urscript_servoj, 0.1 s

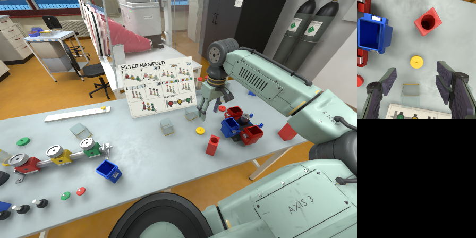R joints 94 106 -75 108 110 -99 5, 586 -271 169, 1 -1 -100, -22 98 -1, 69. Torso joints 618. Base. Head -17 46. Camera 233 -24 549, 67 -20 -72, -29 -96 0
servoj([1.6377, 1.8519, -1.3039, 1.8773, 1.9150, -1.7249, 0.0842])
rq_move(108)
set_torso([0.618])
set_base([0.000, 0.000, 0.0000])
set_head([-0.2981, 0.8007])

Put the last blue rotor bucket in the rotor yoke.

servoj([1.6181, 1.8557, -1.2691, 2.0054, 1.9629, -1.7089, 0.1514])
set_head([-0.2970, 0.8007])
